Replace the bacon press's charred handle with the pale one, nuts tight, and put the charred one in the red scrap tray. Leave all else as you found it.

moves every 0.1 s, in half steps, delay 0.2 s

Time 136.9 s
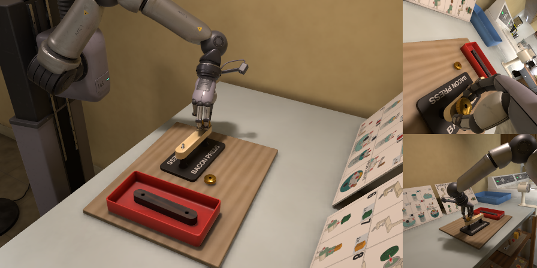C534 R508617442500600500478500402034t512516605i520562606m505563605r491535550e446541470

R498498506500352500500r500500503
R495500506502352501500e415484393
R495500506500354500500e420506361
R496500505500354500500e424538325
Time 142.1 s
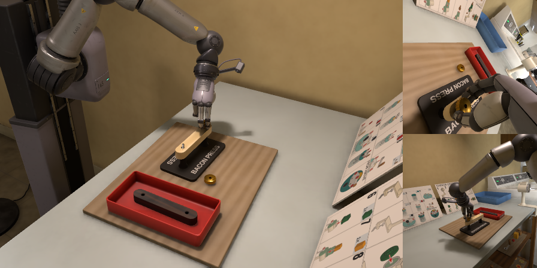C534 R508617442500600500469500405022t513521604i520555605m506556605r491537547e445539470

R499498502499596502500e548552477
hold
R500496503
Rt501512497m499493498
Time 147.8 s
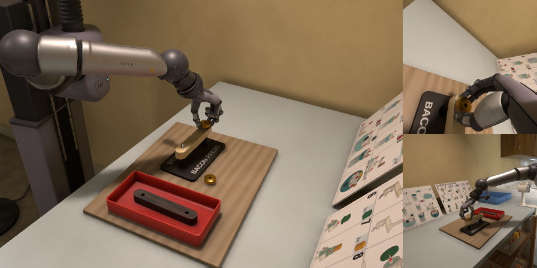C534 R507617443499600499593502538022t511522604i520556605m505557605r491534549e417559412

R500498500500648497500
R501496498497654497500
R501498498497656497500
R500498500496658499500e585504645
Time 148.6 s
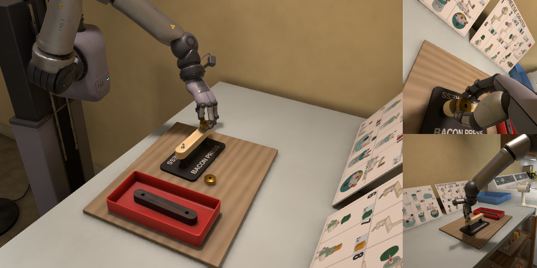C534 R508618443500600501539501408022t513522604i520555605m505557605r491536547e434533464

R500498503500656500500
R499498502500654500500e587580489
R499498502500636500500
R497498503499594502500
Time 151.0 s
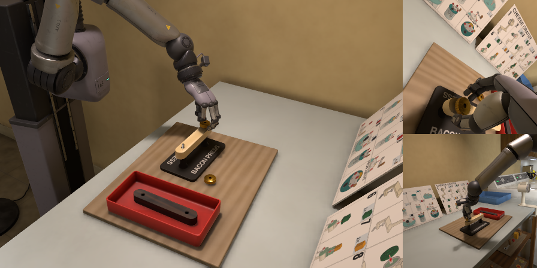C534 R507617443499600500568500427035t513516604i520563605m505563605r492534555e430532460

R499500502501360498500
R500498500500364497500e457660295
R498498496500366497500
R498498493500364497500
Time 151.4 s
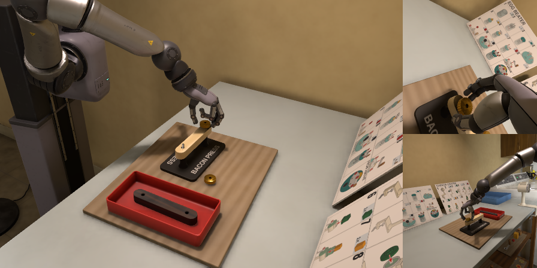C534 R507618444499600501600501493035t513516604i520563605m505563605r492534555e419539432

R496498492500360497500
R498498493501356498500
R500498497503354497500
R500496500503352497500
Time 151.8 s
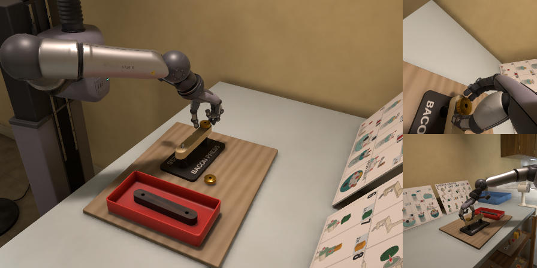C534 R507618443498600499580502560035t513516604i520563605m505563605r492534555e418563410

R503496503503350497500
R502498504503350500500
R501498506503352500500e617526563
R499498507503378500500
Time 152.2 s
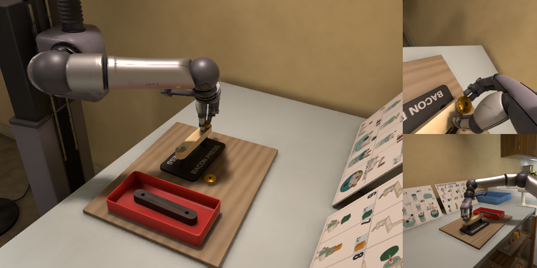C534 R507617442500600499516501599035t513516604i520563605m505563605r492534555e431571411

R498498506503422500500
R497498503
R497498500500486500500
hold
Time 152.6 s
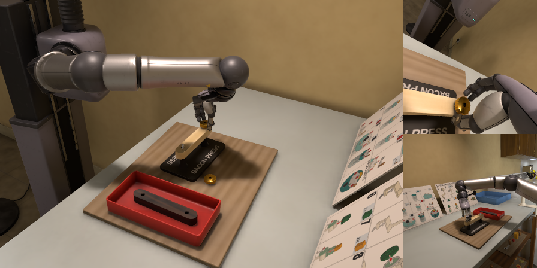C534 R507618443500600500457500590035t513516604i520563605m505563605r492534555e446574420

hold
Rt500501500
R497498503499502502500t500505500i500496500m500495500
R497498503497504500500
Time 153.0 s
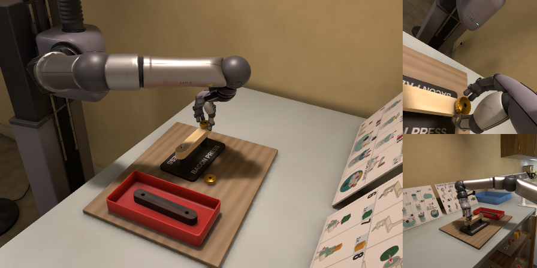C534 R507617442500600501453500588035t513516604i520563605m505563605r492534555e448574421

R497498503498506499500t500505500
R499498502498508499500t500504500i500496500m500495500
R499498502500516500500t500499500
R499498502500532500500i500496500m500501500
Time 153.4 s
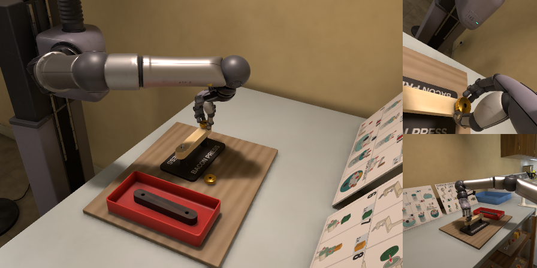C534 R507618442500600500455500589026t513520605i520559605m505558605r492534555e447574420

R499500502500568500500t500504499i500501500m500499499
R498500499500606500500t501510498i500499499m500496498r500500498
R497498500500634500500t501511498i499498499
R497498503501648498500i499495499m500494498r500500497
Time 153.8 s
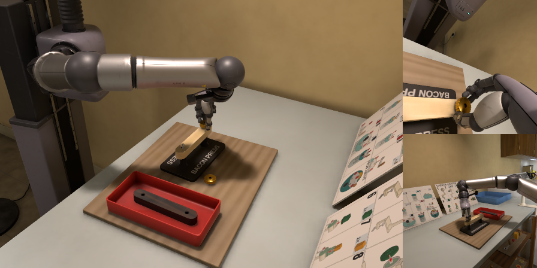C534 R507618442500600499474501597025t513520604i520558605m505558605r492534555e444573418

R496498505501654498500t501509498i499494499m500493498e381476459
R498498506503656497500t501510498i499493499m500492498r500500498
R498498506503650497500r500500498
R499498507503644497500r500500498
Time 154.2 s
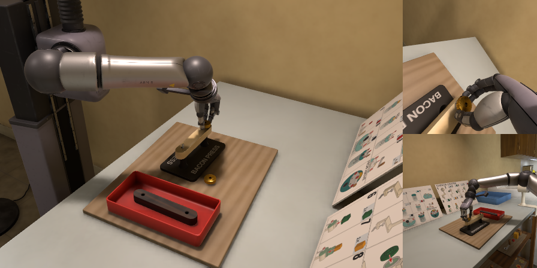C534 R507618442499600498549502587023t512523604i520558605m505559605r492534552e428570410

R501498508503638497500t502510497r500500498
R499498507501636496500
R499498504500638497500t503512497i500496499r500501498
R499496502500642497500
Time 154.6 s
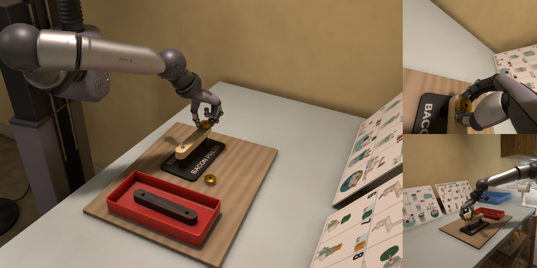C534 R507618443499600500595501530022t511522604i520556605m505557605r492534550e417559413

R500496500498648499500e560388726
R501496498497652497500
R503496500497656497500t505511497m499491497r500501499e579474677
R503496500495658496500
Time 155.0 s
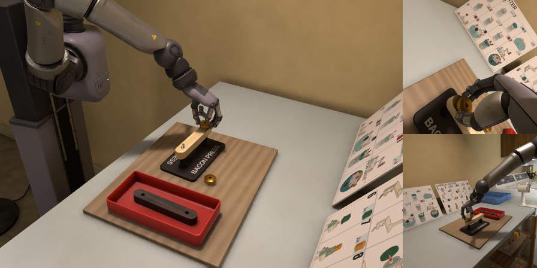C534 R507618443498600501591502458022t511523604i520557605m506559605r492535548e422535440

R502498501496658499500t503509498i499496499m499493498e591528609
R503498503496658499500t502511497m500494498r500501499
R503498503497656500500t501512497i499496499e597558552
R503498503498656499500
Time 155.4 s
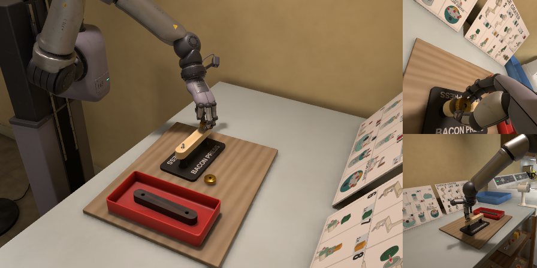C534 R508618443500600501530501405022t514522604i520556605m505557605r492536547e434533465

R502498501500656500500
R499498502500656500500e587580489
R497498500500638503500
R499498502500596503500
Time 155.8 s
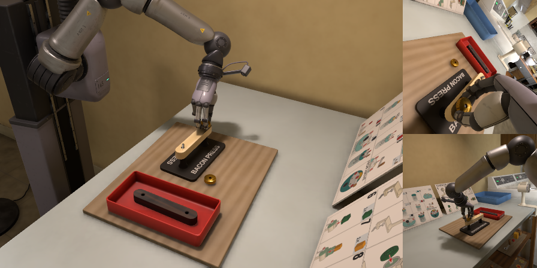C534 R508618442501600500450501413022t512522604i520556605m505557605r492536547e448542472

hold
hold
Rt502509498i499496499
Rt502507498i499497499m500495498
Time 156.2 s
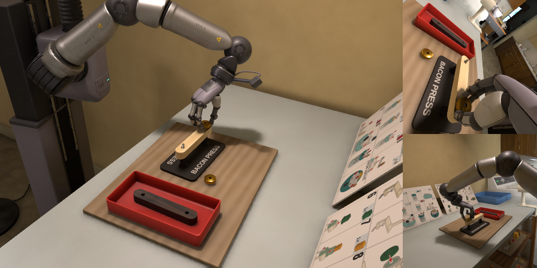C534 R508618442500600500414500449022t513522604i520557605m505558605r492536547e457551469

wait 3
R499496502
hold
hold
R499496502498498499500t501505499i500498500m500497499
R499496502498486499500t500501500i500499500m500499500
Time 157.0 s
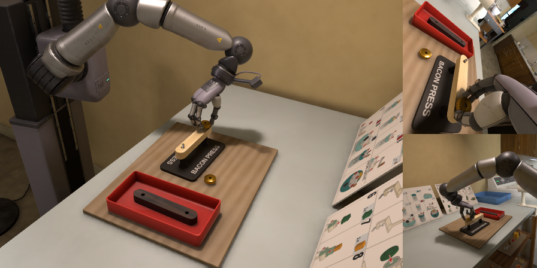C534 R508618442500600500413500450023t513522604i519557605m505558605r492536547e458552468

R497496503498450499500t500499500i500501500m500501500
R499496504500410500500t500497500i500503500m500503500e457450521
R499496504500378500500t500496500i500504500m500504500
R498498506500362500500t500497500i500503500
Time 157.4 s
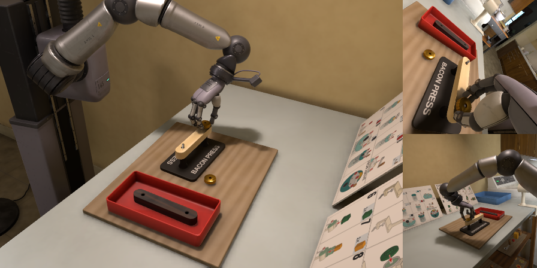C534 R508618442500600500420500440026t513520604i520558605m505559605r492536547e457551469

R496498505499356502500r500499503e414430497
R498498506499354502500t500498500i500501500r500498505
R498498506499354502500i500501500r500498506
R498498506500354500500r500499505e409452440
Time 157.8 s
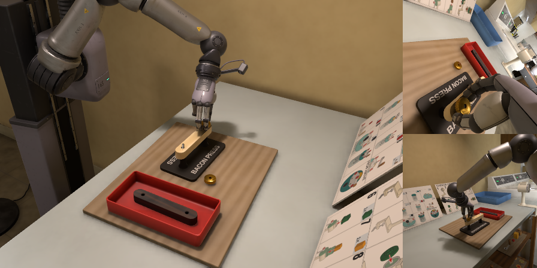C534 R508617442500600500478500402032t513517604i520561605m505562606r492536548e446540472

R498500506500354500500i500501500r500499504
R496500507500354500500
R496500505500352500500e420502358
R496498505500354500500
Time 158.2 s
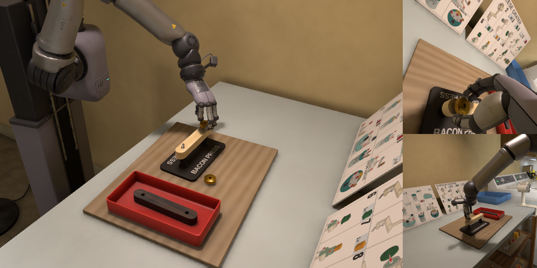C534 R507617443500600500553500415034t513516604i520562605m505563606r492534554e433532465

R497500503500356500500
R499500502500362500500
R500500500500364497500e456660292
R500498497500366497500
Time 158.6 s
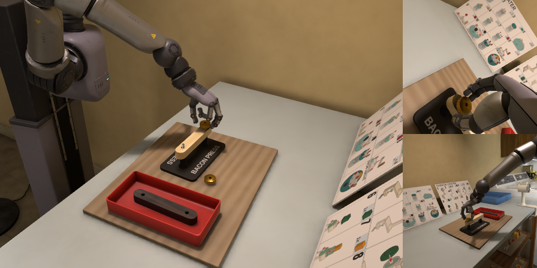C534 R507618444499600500597501476034t513516604i520563605m505563606r492533555e421535441

R498498493501364498500
R498496490501360498500
R498496493501356498500
R500496497503352497500
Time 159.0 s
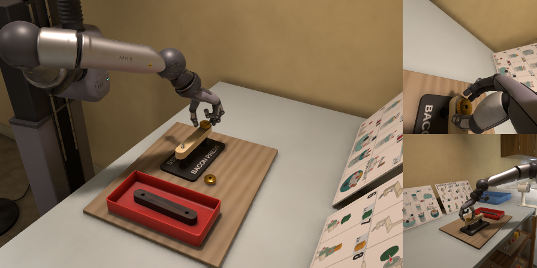C534 R507618443499600499590502544034t513516604i520563605m505563606r492533555e417558413

R500496500503352497500
R500498503504350498500
R502498504503352500500
R501498506503352500500e617524563
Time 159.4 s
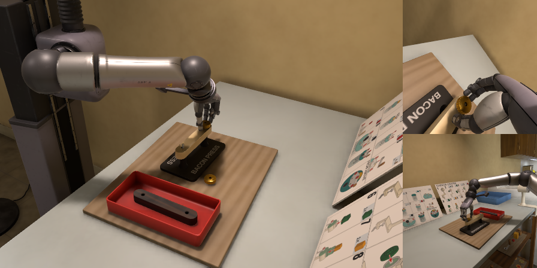C534 R507617442499600499535502594034t513516604i520563605m505563606r492533555e427569410

R501498506503378500500
R498498506502420501500
hold
hold
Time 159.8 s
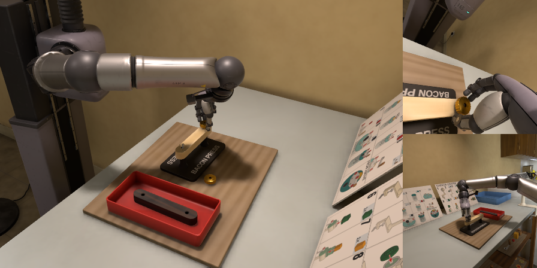C534 R507618442500600500463500593034t513516604i520563605m505563606r492533555e444573418

hold
hold
Rt500501500m500499500
R500498503498502499500t500505500i500495500m500495500
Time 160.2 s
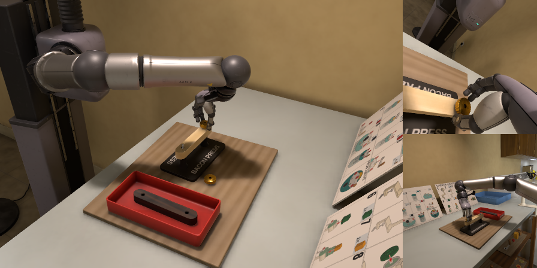C534 R507617442500600500453500588034t513516604i520563605m505563606r492533555e448574421

R500498503498504499500
R502498501500506500500t500504500i500495500m500494500
R500498503500508500500t500499500i500495500m500495500
R500498503500512500500t500502500i500499500m500498499
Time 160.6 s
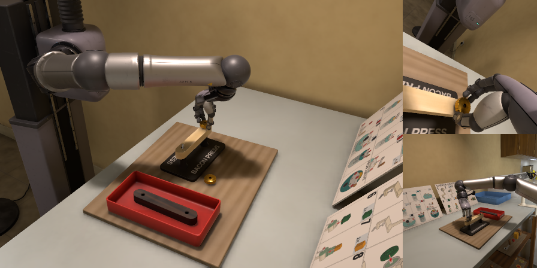C534 R507618443500600499454501589026t513519604i520559605m505558606r492533555e448573421

R500498503500522500500t500511498i500497499m500495498r500501499
R500498500501542498500t501519495i499494498m500493496r500500497
R500498500501564498500t502519494i499492497m500491496
R499498502500580500500t502519494i499490497m500489496r500500498
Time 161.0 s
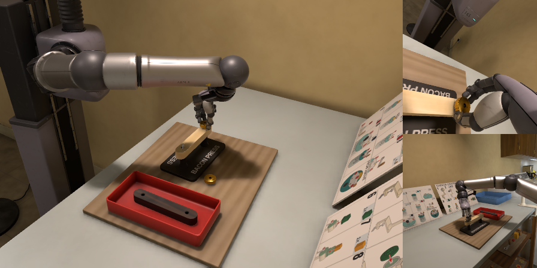C534 R507617443500600500461500592023t513521604i520557605m505557605r492534554e447573420

R499498502500586500500r500500498
R499498502500590500500r500500498
R499498502501590498500r500500498e424494463
R499498502501590498500
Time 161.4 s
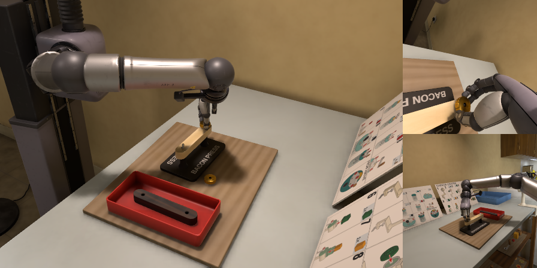C534 R507618442500600499500501600021t513522604i521556605m505556605r492534551e439572415

R499498502501590498500t503518494r500501498
R499498502501592498500
R499498502501592498500
R499498502501592498500r500501498
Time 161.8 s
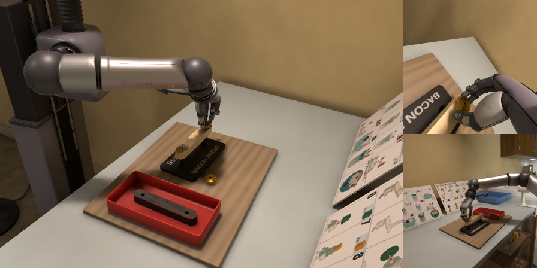C534 R507618442500600499546500589021t513522604i521556605m505556605r492534549e428570410

R497498503500590500500
R497498503500590500500e464442522
R497498503500590500500
R497498503501592498500
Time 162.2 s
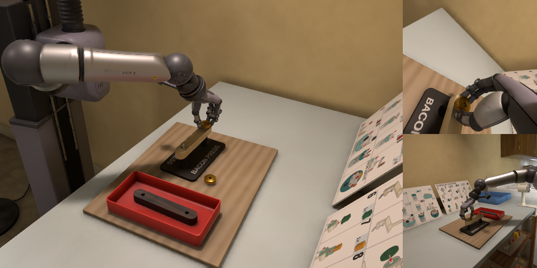C534 R507618442500600499582500557021t514522604i521556605m505556605r492535547e419565409

R497498503501592498500
R497498503501592498500e510390604
R499498502501592498500
R499498502500592500500
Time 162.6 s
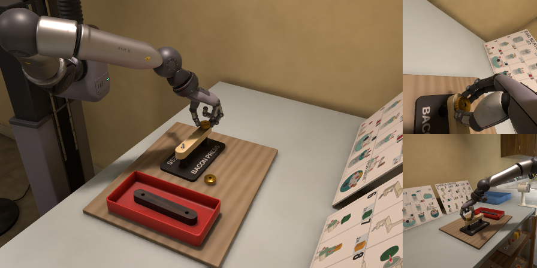C534 R507618442500600499599500513021t513522604i521556605m505556605r492535547e416553417

R499498502500592500500e538422636
R499498502500592500500
R499498502498594499500
R500498503498594499500e548476605
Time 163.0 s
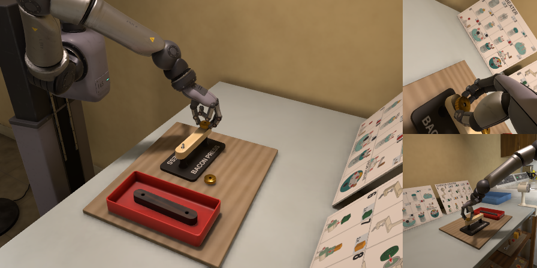C534 R507618442500600500594500466021t513523604i521556605m505556605r492535547e420537435

R500498503498592499500
R499498504500592500500
R499498504501592498500
R499498504500592500500
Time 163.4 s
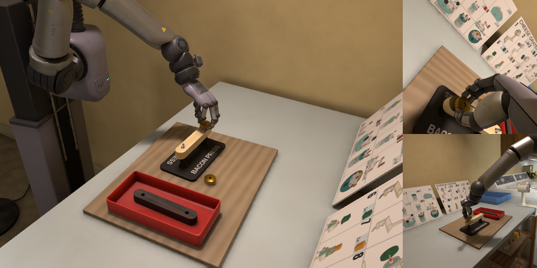C534 R507618442500600500567500426021t514522604i521556605m505556605r492535547e427532452

R500498503498590499500e554520550
R500498503500590500500
R500498503500590500500
R500498503500590500500
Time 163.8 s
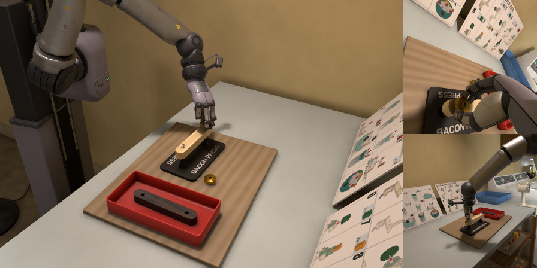C534 R507618443500600500525500403021t513522604i521556605m505556605r492535547e435534463

R499498504500590500500t505519494i498491498r500501500
R499498504500590500500e555540515
R497498503500590500500
R497498503500592500500
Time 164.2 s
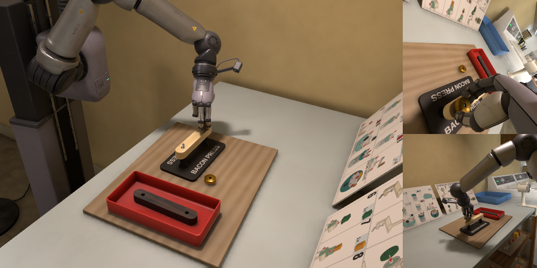C534 R507618443500600500478500403021t511522604i521555605m506556605r492536547e444538468

R499498502500486500500e493494499
Rt508519494
hold
hold
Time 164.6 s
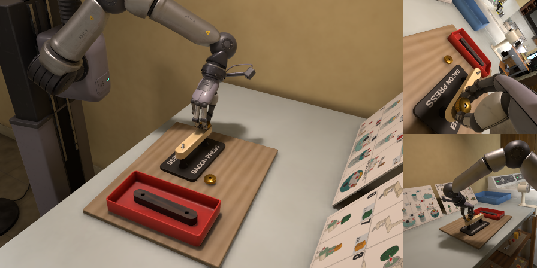C534 R508618442500600500451500413021t510522604i521555605m505557605r492536547e450544469

hold
R500498503500508500500
R500498503499518502500
R500500503499526502500
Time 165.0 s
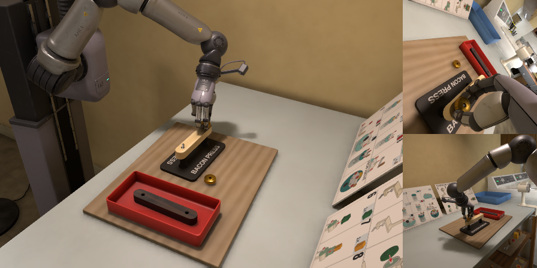C534 R507618443500600500466500406021t514522604i521556605m505556605r492536547e447541468

R500500503499530502500
R500500503500532500500
R500500503500530500500
R500500503500522500500
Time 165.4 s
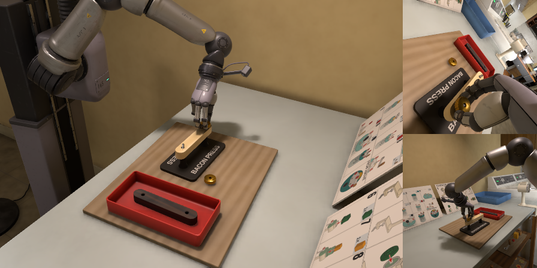C534 R507618443500600500455500411021t513522604i521555605m505556605r492536547e449542469

hold
Rt508519494i497491497
hold
R499498502500500500500
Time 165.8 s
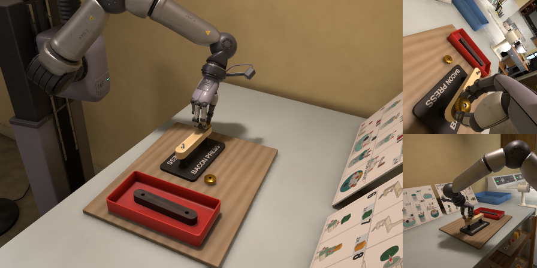C534 R508618443500600500445500416021t511522604i521555605m506557605r492536547e451544469

Rt509519494
hold
hold
hold
R500498503500498500500t506512497i499494498m499493497
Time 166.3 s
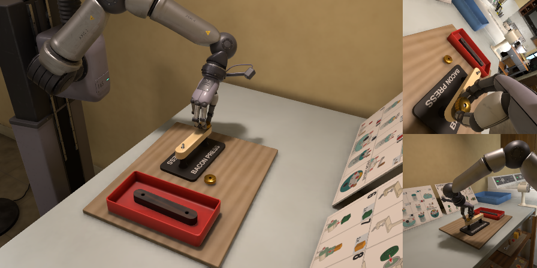C534 R508618443500600500446499416022t512522604i520556605m506557605r492536547e451544469

Rt500502500i500499500m500499500
R497498503501496498500t497499500i500502500m500501500
R497498503501496498500t498498500i500503500m500502500
R497490503500496500500t499497500i500504500m500503500
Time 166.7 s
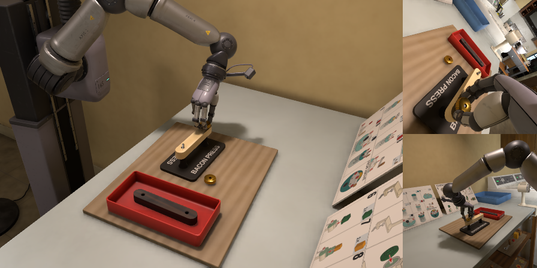C534 R508618442500600500447500415023t513521604i520556605m505558606r492536547e451544469

R499480502t499494500i500506500m500506500r500499501
R499466502t500494500i500506500m500506500r500499504
R498456499498492499500r500498505
R500456487500458500500r500498506
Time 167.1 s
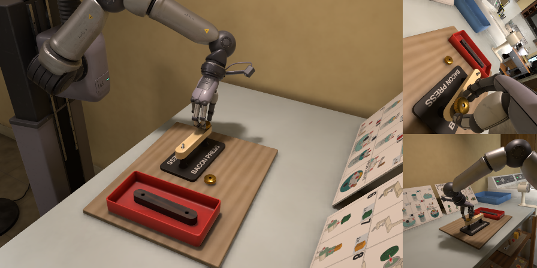C534 R508616443500600500448500414033t512517604i520562605m505563606r492536548e450544469

R500462472500418500500r500499504e436454473
R501474452500384500500r500500503e416446448
R500484435500366500500e405450421
R501494420500360500500e401464397
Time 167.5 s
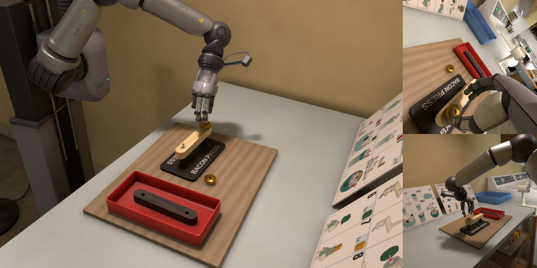C534 R508610440500600500469500405039t512514604i520565605m505566606r492534554e446540469

R503504412500358500500e403486370
R504514407500356500500e405512346
R504524407500356500500e408546323
R503534412498362499500e414582312
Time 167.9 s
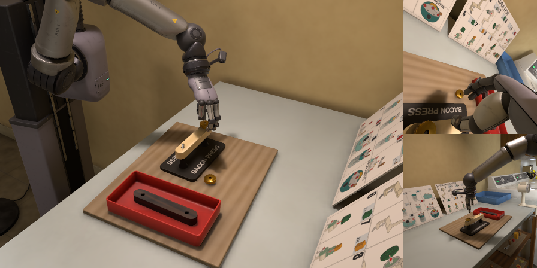C534 R508609428499600500541501409039t512514604i520565605m505566606r492534555e431533455

R504542420500368497500e424620313
R504548433500372497500e438654324
R502552444500372497500e458672351
R500552456500370497500e483664389
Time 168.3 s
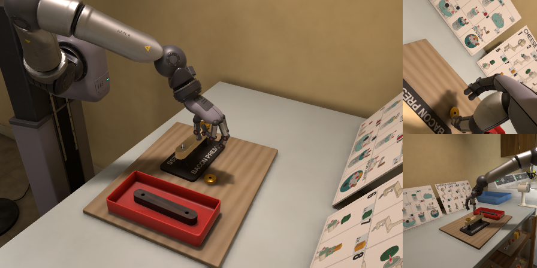C534 R509614415499600501591502459039t512514604i520565605m505566606r492534555e418543427

R497550466498368496500e510638428
R496542476498364496500e542604462
R497534487500362497500
R498524496501376496500
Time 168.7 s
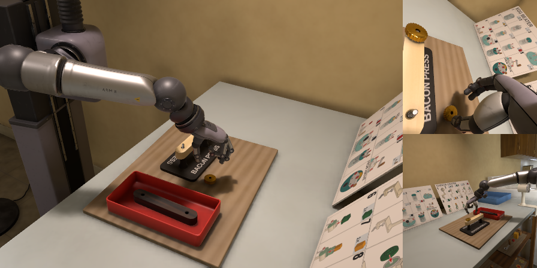C534 R509622408498600500597502525039t512514604i520565605m505566606r492534555e414567407

R500514503501414496500
hold
hold
hold
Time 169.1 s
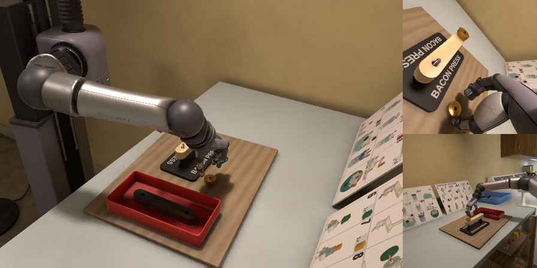C534 R509627406499600500566500575039t512514604i520565605m505566606r492534555e424576406

R500498503500498500500
hold
hold
hold
